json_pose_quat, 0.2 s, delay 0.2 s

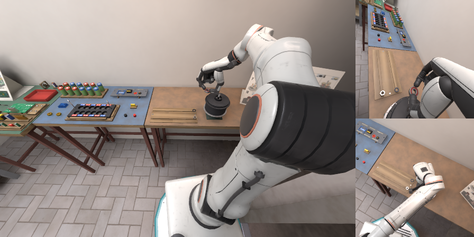R 538 -102 1020, -5 3 -100, 80 60 -2, 12, tips 25 43 155, 25 88 157, 9 64 90, -14 61 80, -31 59 73. Base. Head -9 49. Camera 18 144 1415, 65 -10 -75, -15 -99 0
{"arm": {"position": [0.538, -0.102, 1.020], "rotation": [0.029, -0.447, -0.894, -0.001], "gripper": 0.012, "thumb": [0.025, 0.043, 0.155], "index": [0.025, 0.088, 0.157], "middle": [0.009, 0.064, 0.090], "ring": [-0.014, 0.061, 0.080], "little": [-0.031, 0.059, 0.073]}, "base": [0.000, 0.000, 0.000], "head": [-0.151, 0.851]}

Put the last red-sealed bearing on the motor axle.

{"arm": {"position": [0.520, -0.169, 1.024], "rotation": [0.005, -0.447, -0.894, -0.004], "gripper": 0.000, "thumb": [0.026, 0.053, 0.152], "index": [0.027, 0.079, 0.153]}}
